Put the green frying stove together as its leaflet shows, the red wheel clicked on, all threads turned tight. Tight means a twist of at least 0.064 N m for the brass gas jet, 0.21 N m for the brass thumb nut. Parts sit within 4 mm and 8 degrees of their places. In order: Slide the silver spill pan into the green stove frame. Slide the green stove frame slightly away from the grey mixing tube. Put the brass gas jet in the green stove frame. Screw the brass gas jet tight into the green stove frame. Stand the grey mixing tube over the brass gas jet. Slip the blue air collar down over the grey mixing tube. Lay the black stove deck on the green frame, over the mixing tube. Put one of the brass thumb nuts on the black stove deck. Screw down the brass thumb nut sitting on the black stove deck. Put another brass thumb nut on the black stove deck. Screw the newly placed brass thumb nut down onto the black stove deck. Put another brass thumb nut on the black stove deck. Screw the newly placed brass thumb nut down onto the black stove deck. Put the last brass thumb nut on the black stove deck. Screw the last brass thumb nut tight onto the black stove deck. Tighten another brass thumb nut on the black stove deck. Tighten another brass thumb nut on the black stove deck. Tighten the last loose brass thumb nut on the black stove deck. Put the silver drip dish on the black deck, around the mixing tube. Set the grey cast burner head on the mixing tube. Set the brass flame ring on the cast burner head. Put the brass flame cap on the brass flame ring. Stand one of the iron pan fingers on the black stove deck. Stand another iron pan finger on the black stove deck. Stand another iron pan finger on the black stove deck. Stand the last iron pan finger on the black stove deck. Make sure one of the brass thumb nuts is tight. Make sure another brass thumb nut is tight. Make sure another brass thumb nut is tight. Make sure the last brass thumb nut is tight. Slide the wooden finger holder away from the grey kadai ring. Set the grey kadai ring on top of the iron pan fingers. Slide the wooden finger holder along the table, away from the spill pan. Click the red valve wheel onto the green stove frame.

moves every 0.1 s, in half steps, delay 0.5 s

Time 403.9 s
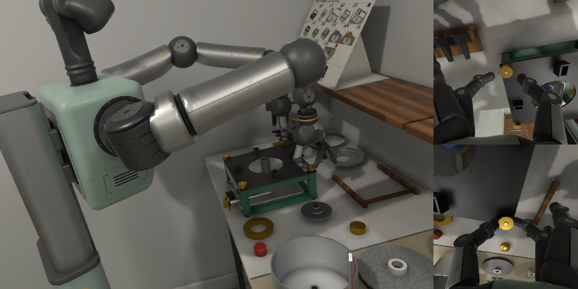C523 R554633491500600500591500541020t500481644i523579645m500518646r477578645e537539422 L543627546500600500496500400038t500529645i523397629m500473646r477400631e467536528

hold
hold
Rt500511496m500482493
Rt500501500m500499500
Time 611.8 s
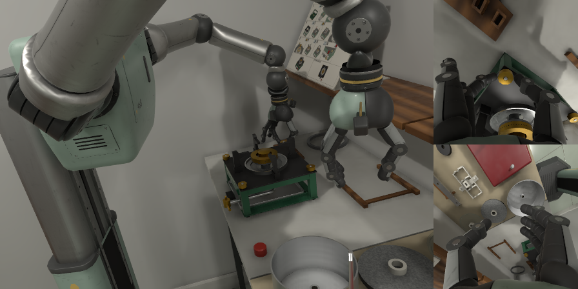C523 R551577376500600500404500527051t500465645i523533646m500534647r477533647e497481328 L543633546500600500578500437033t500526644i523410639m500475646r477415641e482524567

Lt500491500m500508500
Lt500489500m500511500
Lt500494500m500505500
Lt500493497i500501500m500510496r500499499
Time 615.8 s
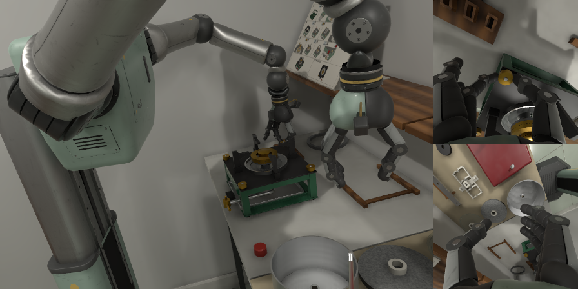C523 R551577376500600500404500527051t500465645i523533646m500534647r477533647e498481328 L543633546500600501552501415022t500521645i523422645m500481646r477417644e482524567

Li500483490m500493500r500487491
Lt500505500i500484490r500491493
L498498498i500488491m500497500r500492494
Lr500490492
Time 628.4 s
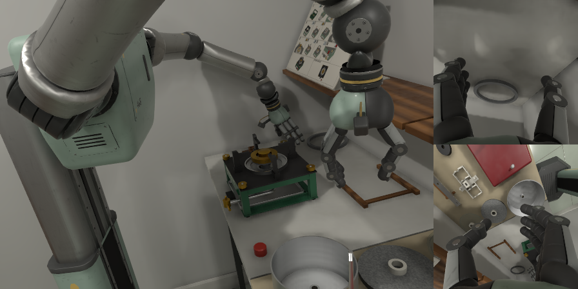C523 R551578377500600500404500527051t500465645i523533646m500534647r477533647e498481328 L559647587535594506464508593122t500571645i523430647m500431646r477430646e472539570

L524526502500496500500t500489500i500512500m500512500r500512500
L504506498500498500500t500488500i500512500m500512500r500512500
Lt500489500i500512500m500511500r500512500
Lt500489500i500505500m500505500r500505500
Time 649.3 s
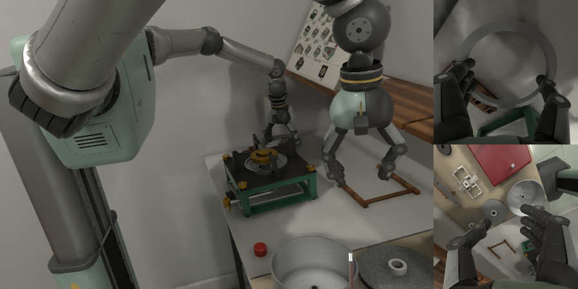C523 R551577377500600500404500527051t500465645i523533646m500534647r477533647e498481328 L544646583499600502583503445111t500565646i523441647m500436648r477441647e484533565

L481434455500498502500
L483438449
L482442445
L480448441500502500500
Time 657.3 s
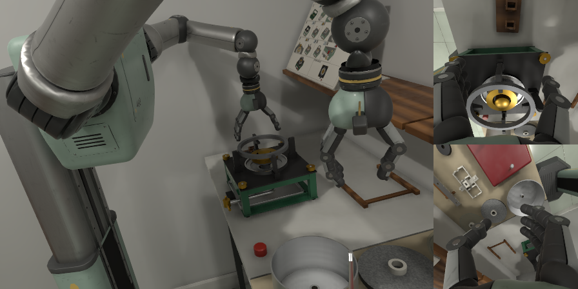C523 R551577377500600500404500527051t500465645i523533646m500534647r477533647e498481328 L519618543500600503597499525126t500577643i523422644m500423644r477423645e459523576

L502556556499424488500i500498499r500498499
L503560540493426486500
L502566528489426487500
L501564520485428489500
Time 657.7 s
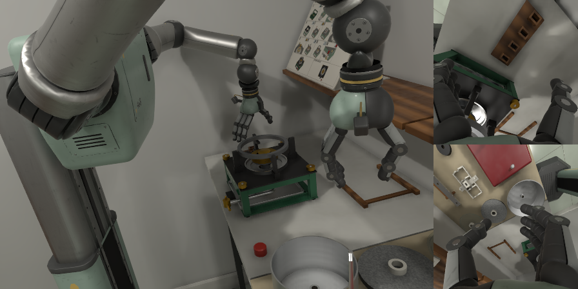C523 R551577376500600500404500527051t500465645i523533646m500534647r477533647e498481328 L518626562499599511570493571126t500589636i523411636m500411636r477411637e455525577

L499556512485444491500
L498546506489462493500
L498524500494482496500
hold
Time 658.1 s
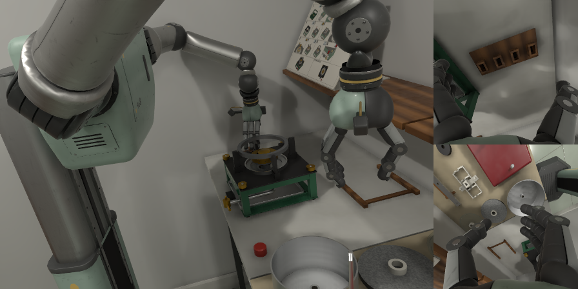C523 R551577377500600500404500527051t500465645i523533646m500534647r477533647e498481328 L519641577501600509511491599126t500595631i523406634m500406634r477406634e457528576

L500496498500500498500
L498496498
L498500498
L500512498
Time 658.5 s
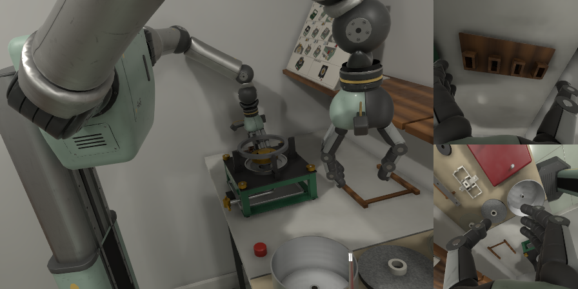C523 R551577377500600500404500527051t500465645i523533646m500534647r477533647e498481328 L519653580505600501473501596126t500595631i523406634m500406634r477406634e459531576

L500522498
L500524498
L498522498
L498512498
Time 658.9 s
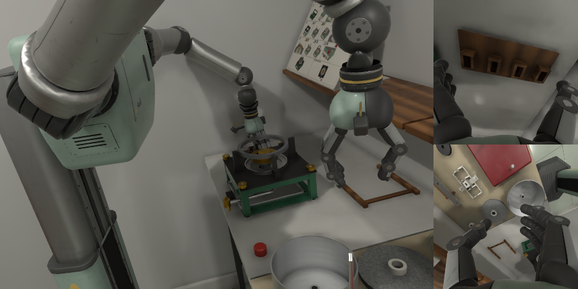C523 R551577376500600500404500527051t500465645i523533646m500534647r477533647e498481328 L519653579505600500473501596126t500595631i523406634m500406634r477406634e459531576

hold
hold
Lt500498502i500502502m500502501r500502501
Lt500494504i500506504m500505503r500505503
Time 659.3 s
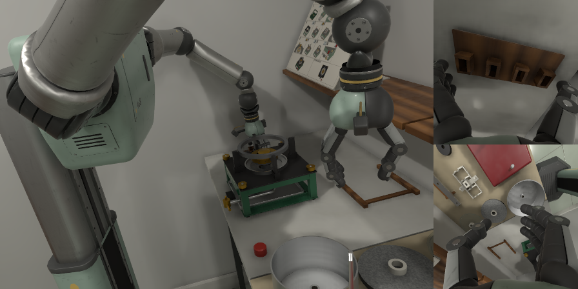C523 R551577377500600500404500527051t500465645i523533646m500534647r477533647e498481328 L519658580505600500473501596126t500595631i523406634m500406634r477406634e462533575

Lt500491507i500509506m500509506r500509506
Lt500489508i500510507m500511508r500511508
Lt500489508i500510507m500511508r500511508
Lt500499500i500501500m500499499r500499499
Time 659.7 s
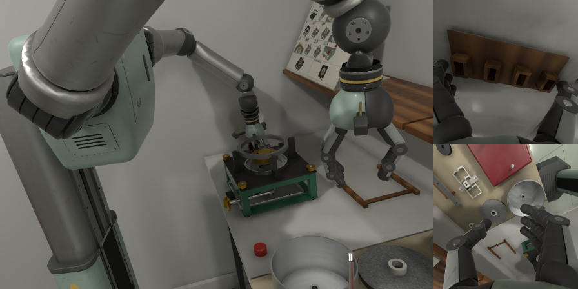C523 R551577377500600500404500527051t500465645i523533646m500534647r477533647e498481328 L519659580505600500473501596126t500595632i523406634m500406634r477406634e463533575

Lt500495502i500504501m500497497r500498498
Lt500491504i500508503m500497497r500499498
Lt500490505i500509504m500501500r500502500
Li500510505m500504502r500504501
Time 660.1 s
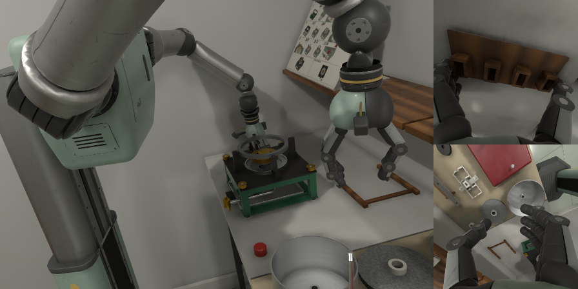C523 R551577376500600500404500527051t500465645i523533646m500534647r477533647e498481328 L519659580505600500473501596126t500589637i523412639m500415641r477416641e463533575

Lm500505502r500502501
Li500511506m500503502
Lm500501501
Li500512506
hold
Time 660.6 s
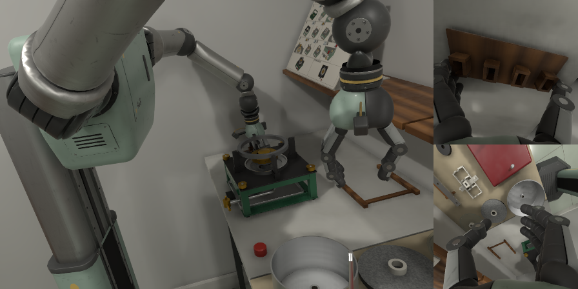C523 R551577377500600500404500527051t500465645i523533646m500534647r477533647e498481328 L519659580505600500473501596126t500587637i523412637m500416640r477418640e463533575

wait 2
L512498501500500498500
L526498504500500496500
L541498507500500494500i500513506m500500499
L549498509502500494500
L551498509502500494500
L549498509499500492500
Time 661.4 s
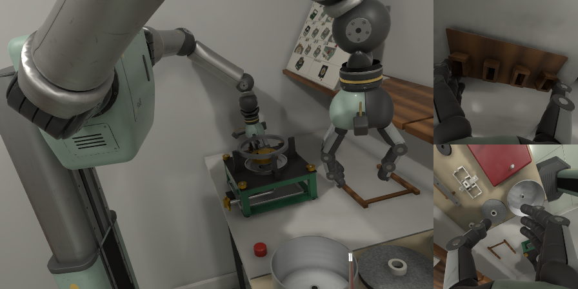C523 R551577376500600500404500527051t500465645i523533646m500534647r477533647e498481328 L520659580506600500473501596126t500587637i523412638m500417640r477418641e463533574

L547498509499500492500t500493504i500514507m500499500
L549496509501500492500
L551498509501500492500
L551498511502500494500
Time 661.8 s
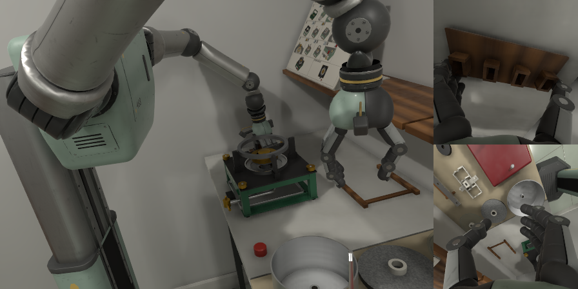C523 R551577376500600500404500527051t500465645i523533646m500534647r477533647e498481328 L531659582510600501473502596126t500587637i523412638m500417640r477418641e469535572

L551498509502500494500i500513506m500503501
L547498507501500492500
L539498507
L526498506500500496500
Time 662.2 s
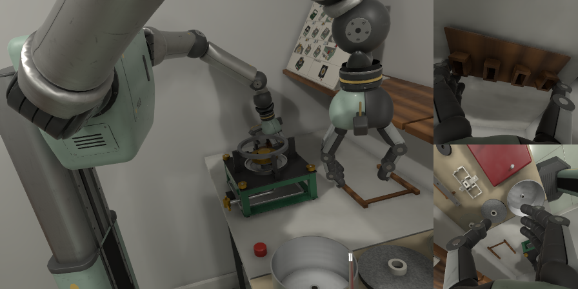C523 R551577377500600500404500527051t500465645i523533646m500534647r477533647e498481328 L542659585515599502473503596126t500587637i523413638m500416640r477418641e475537569

L514498503500500496500
hold
hold
hold
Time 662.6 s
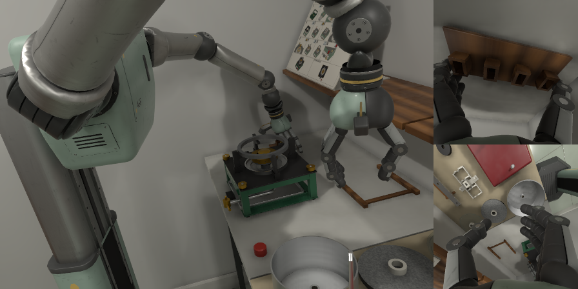C523 R551577376500600500404500527051t500465645i523533646m500534647r477533647e498481328 L552658587519598502473503596126t500588637i523413638m500418640r477418641e482539565

Lt500495503i500510505m500500501
Lt500498501i500503502m500500501
Lt500501500i500499500m500500499
Lt500501499i500499499m500499498r500499499
Lr500498499
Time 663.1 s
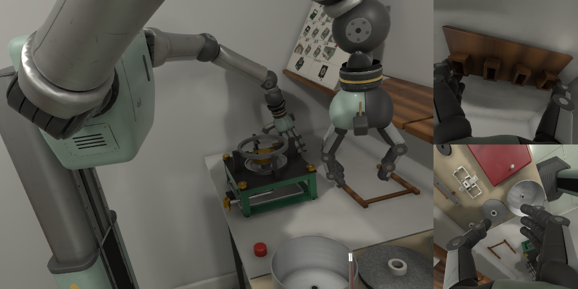C523 R551577376500600500404500527051t500465645i523533646m500534647r477533647e498481328 L554658588521598502473503596126t500588637i523413638m500418641r477418641e483540565

Lt500501499i500499499m500497498r500498498
Lt500503497i500497498m500496498r500496497
Lt500504497i500496497m500495498r500496497
Li500497498r500496498
Lm500495497r500494497
Lt500502499i500499499m500495497r500494497
Lt500502499m500495497r500494497
Lm500496498
Lt500501499m500497499
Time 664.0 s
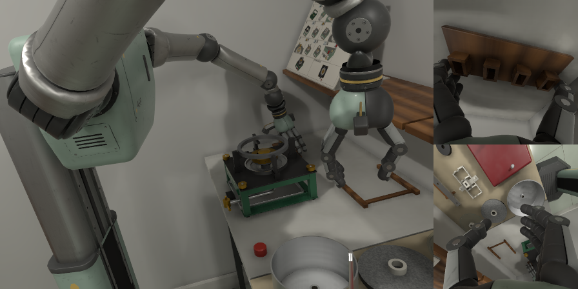C523 R551577377500600500404500527051t500465645i523533646m500534647r477533647e498481328 L554658588521598502473504596126t500592634i523408635m500414638r477414638e483540565

L498494498m500498499r500499499
L498474498
L498456498
L498466498
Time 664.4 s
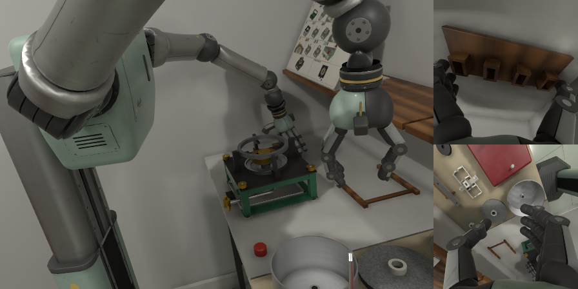C523 R551577377500600500404500527051t500465645i523533646m500534647r477533647e498481328 L554658588521598502473504596126t500594632i523407634m500409635r477408635e483540565

hold
hold
hold
L488470473498494500500
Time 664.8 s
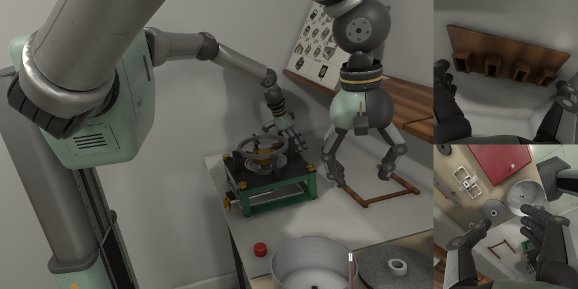C523 R551577377500600500404500527051t500465645i523533646m500534647r477533647e498481328 L554654588521598502473504596126t500595632i523408634m500407634r477407634e481537566

L478442447494486500500
L471422430490480503500
L466416418488476503500
L464416414490478503500
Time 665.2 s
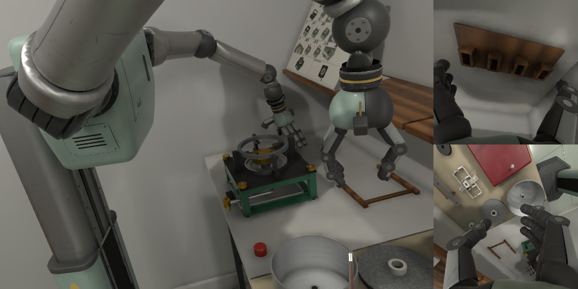C523 R551577377500600500404500527051t500465645i523533646m500534647r477533647e498481328 L554653587521598502473504596126t500595632i523408634m500407634r477407634e481537567

L460422412490480505500
L458426409490482505500
L454430407490482505500
L451436401492484507500
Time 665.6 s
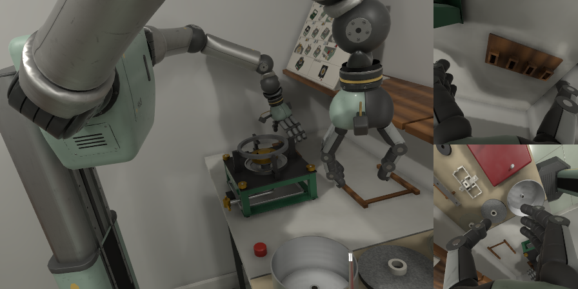C523 R551577376500600500404500527051t500465645i523533646m500534647r477533647e498481328 L549638573520598499459510591126t500595632i523408634m500407634r477407634e470530573

L451448397496486506500e506486500
Re504496502 L451460391500488506500e526484492
L450472385503490508500
L450480383505492510500
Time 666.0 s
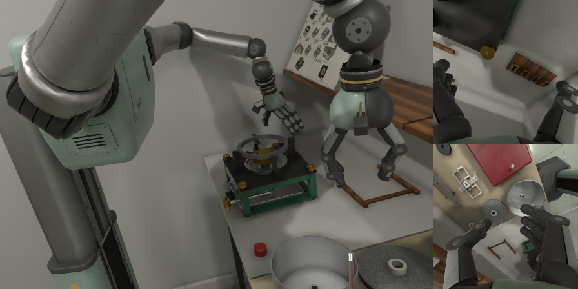C523 R551578377500600500404500527051t500465645i523533646m500534647r477533647e498481328 L541622553518598495446514583126t500595632i523408634m500407634r477407634e460526576

Re500500502 L452488381507492510500e592484464
L452494377507492510500e613466444
L452500377507494510500e627442421
L454508381509498509500e632446401
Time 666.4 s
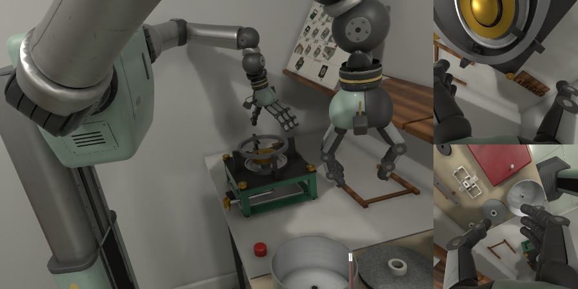C523 R551577376500600500404500527051t500465645i523533646m500534647r477533647e498480328 L530613530514599496438512578126t500595632i523408634m500407634r477407634e464524575

L458516383507502510500e625470385
L466530386503510510500
L475540391501518508500
L490558404496532504500
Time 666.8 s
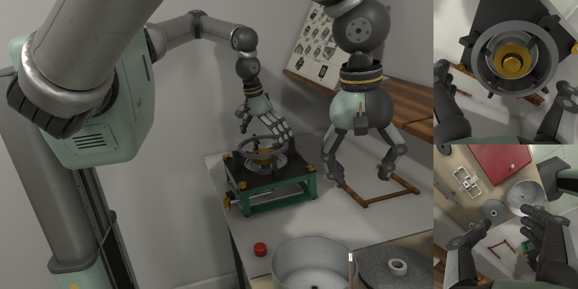C523 R551578376500600500404500527051t500465645i523533646m500534647r477533647e498481329 L520612503507600503434503575126t500595632i523408634m500407634r477407634e487516564

L507568419492546503500
L516564441490548503500
L518550463492542503500
L511528483494526500500
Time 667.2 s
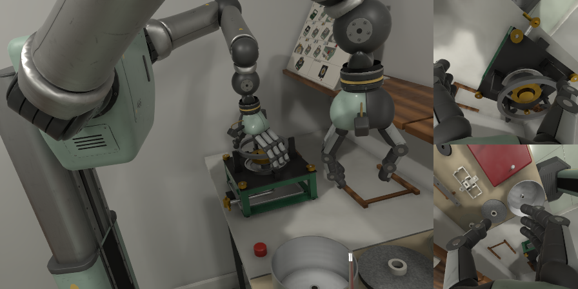C523 R551578376500600500404500527051t500465645i523533646m500534647r477533647e498481329 L514617481502600507438496578126t500595632i523408634m500407634r477407634e506513545

L504508496
hold
hold
hold
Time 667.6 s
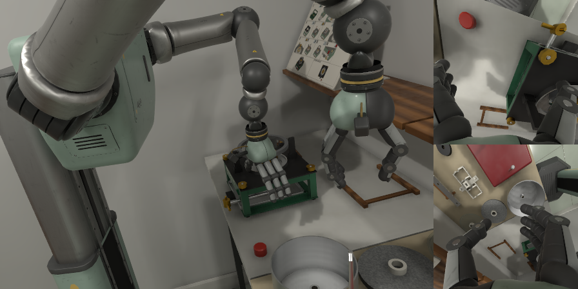C523 R551578376500600500404500527051t500465645i523533646m500534647r477533647e498481328 L516632464500600502469498595126t500595632i523408634m500407634r477407634e518525527

hold
L498498502
L498500504
hold
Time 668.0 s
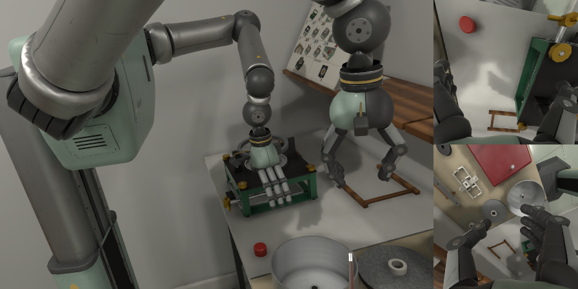C523 R551577376500600500404500527051t500465645i523533646m500534647r477533647e497481328 L517633464500600500473500596126t500595632i523408634m500407634r477407634e518526528

hold
hold
B498498505
B492491519
B484483537
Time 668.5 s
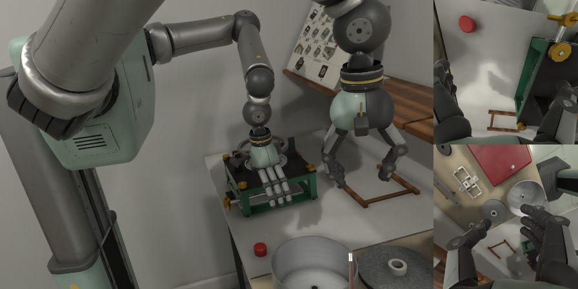C523 R551578376500600500404500527051t500465645i523533646m500534647r477533647e498481328 L517633464500600500472500596126t500595632i523408634m500407634r477407634e518526528

B478477550
B477476552
B480478546
B486485531
L506502502 B495494513
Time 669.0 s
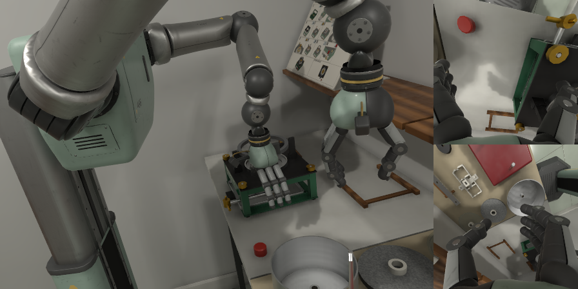C523 R552578379500600500403500524051t500465645i523533646m500534647r477533647e500481329 L514633466500600500469500595126t500595632i523408634m500407634r477407634e509526530

hold
hold
hold
hold
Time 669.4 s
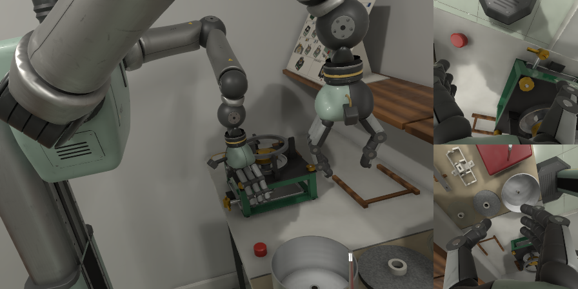C523 R547577388501600500400501509051t500465645i523533646m500534647r477533647e505481332 L497632468501600500455500589126t500595632i523408634m500407634r477407634e486526532

hold
hold
hold
hold
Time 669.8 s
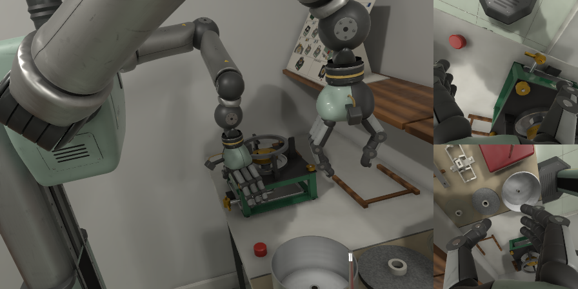C523 R549578390500600500400500508051t500465645i523533646m500534647r477533647e505481332 L499633469500600500454500589126t500595632i523408634m500407634r477407634e486526532

hold
L496510468500498500500t500499501i500503502m500503502r500503502
L498520434500496500500t500495504i500506504m500506504r500506504
L510532407t500492507i500509507m500509507r500509507
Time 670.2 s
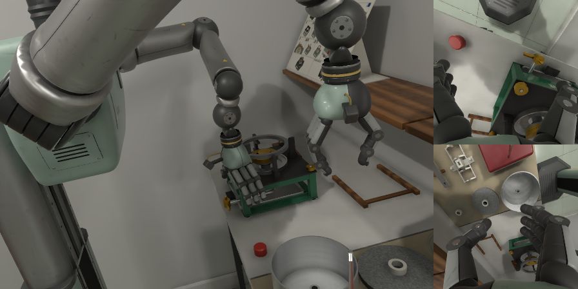C523 R548577389500600500400500508051t500465645i523533646m500534647r477533647e505481332 L497633469500600500454500589126t500595632i523408634m500407634r477407634e486526532

L525540394500502498500t500489508i500511508m500511508r500511508e549536392
L533546390500504498500t500488509i500511508m500512508r500512508
L533548398500506500500t500487508i500511507m500512507r500512507
L521550428t500487506i500512504m500512504r500512504
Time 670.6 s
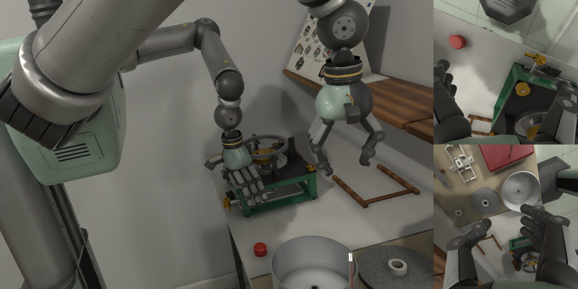C523 R548577390500600500400500508051t500465645i523533646m500534647r477533647e505481332 L497635464500600500453500588126t500595632i523408635m500408634r477408635e490529526

L509550461498504498500t500486504i500512503m500512503r500512503
L503532488498502498500t500489502i500512501m500510501r500510501
Lt500495500i500510500m500510500r500509500
Lt500499500i500511500m500510500r500510500
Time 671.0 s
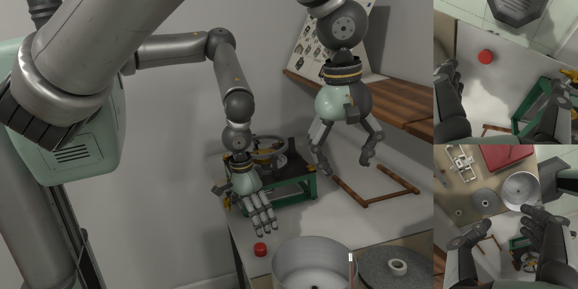C523 R548578389500600500400500508051t500465645i523533646m500534647r477533647e505481332 L503643444500600501454500589126t500586639i523418642m500418642r477418642e498535508

Lt500499500i500511500m500511500r500511500
L498498500t500495500i500511500m500511500r500511500
Lt500491500i500511500m500511500r500512500
Lt500489500i500511500m500512500r500512500
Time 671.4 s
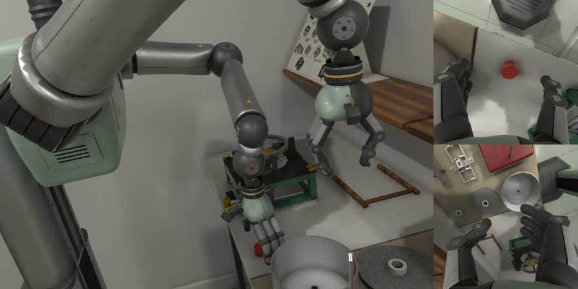C523 R548577389500600500400500508051t500465645i523533646m500534647r477533647e505481332 L507653433500600500456500590119t500570645i523434647m500433647r477433647e500543496

Lt500488500i500511500m500512500r500512500
Lt500489500i500511500m500512500r500512500
Lt500489500i500511500m500512500r500512500
Lt500489500i500505500m500505500r500505500
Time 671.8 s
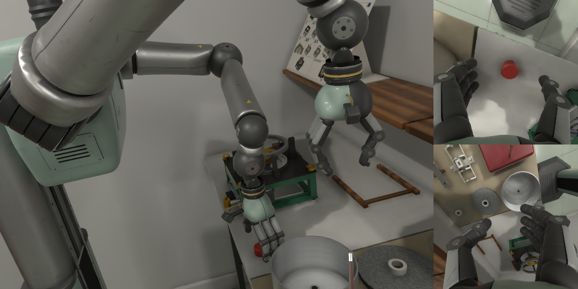C523 R548578389500600500400500508051t500465645i523533646m500534647r477533647e505481332 L507653433500600500456500590104t500568645i523447647m500446647r477446647e500543496

Lt500489500i500505500m500505500r500505500
Lt500488500i500504500m500504500r500504500
Lt500489500
Lt500490500
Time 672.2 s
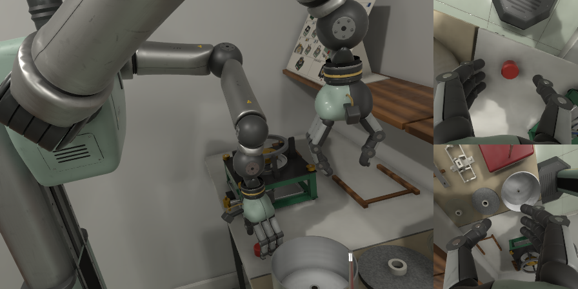C523 R548578389500600500400500508051t500465645i523533646m500534647r477533647e505481332 L507653433500600500456500590078t500556645i523460647m500459647r477460647e500543496

Lt500499500i500503500m500502500r500502500
Lt500500499i500501500m500501500r500501500
Lt500498500
Lt500498500m500501500
